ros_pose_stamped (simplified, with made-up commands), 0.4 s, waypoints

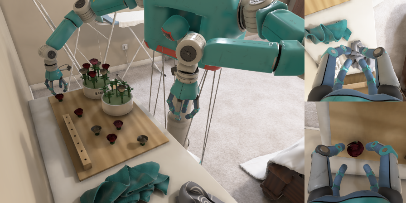R 456 -522 88, 0 1 -100, 79 61 0, 59, tips 0 -36 123, 37 0 123, 0 36 123, -36 0 123. L 390 238 311, 0 0 -100, -97 -25 1, 26, tips 0 20 123, 20 0 123, 0 -20 123, -20 0 123. Base. Camera 849 507 723, -62 -53 -58, -67 74 4
right_pose: {position: {x: 0.4556, y: -0.5222, z: 0.0883}, orientation: {x: -0.441, y: -0.897, z: -0.002, w: 0.003}}
right_gripper: {position: 0.0594}
right_thumb: {thumb_x: 0.0000, thumb_y: -0.0365, thumb_z: 0.1233}
right_index: {index_x: 0.0368, index_y: 0.0000, index_z: 0.1234}
right_middle: {middle_x: 0.0000, middle_y: 0.0363, middle_z: 0.1234}
right_ring: {ring_x: -0.0362, ring_y: 0.0000, ring_z: 0.1234}
left_pose: {position: {x: 0.3900, y: 0.2381, z: 0.3106}, orientation: {x: 0.789, y: -0.614, z: -0.001, w: 0.003}}
left_gripper: {position: 0.0264}
left_thumb: {thumb_x: 0.0000, thumb_y: 0.0201, thumb_z: 0.1233}
left_index: {index_x: 0.0204, index_y: 0.0000, index_z: 0.1228}
left_middle: {middle_x: 0.0000, middle_y: -0.0197, middle_z: 0.1233}
left_ring: {ring_x: -0.0198, ring_y: 0.0000, ring_z: 0.1232}
base: {forward: 0.0000, left: 0.0000, turn_left: 0.000}

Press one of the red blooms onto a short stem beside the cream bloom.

right_pose: {position: {x: 0.4551, y: -0.5216, z: 0.0704}, orientation: {x: -0.438, y: -0.899, z: 0.002, w: 0.001}}
right_gripper: {position: 0.0593}
right_thumb: {thumb_x: 0.0000, thumb_y: -0.0366, thumb_z: 0.1233}
right_index: {index_x: 0.0371, index_y: 0.0000, index_z: 0.1234}
right_ring: {ring_x: -0.0364, ring_y: 0.0000, ring_z: 0.1234}
left_pose: {position: {x: 0.3902, y: 0.2381, z: 0.3104}, orientation: {x: 0.789, y: -0.614, z: -0.001, w: 0.003}}
left_gripper: {position: 0.0266}
left_thumb: {thumb_x: 0.0000, thumb_y: 0.0197, thumb_z: 0.1234}
left_middle: {middle_x: 0.0000, middle_y: -0.0200, middle_z: 0.1234}
left_ring: {ring_x: -0.0195, ring_y: 0.0000, ring_z: 0.1228}
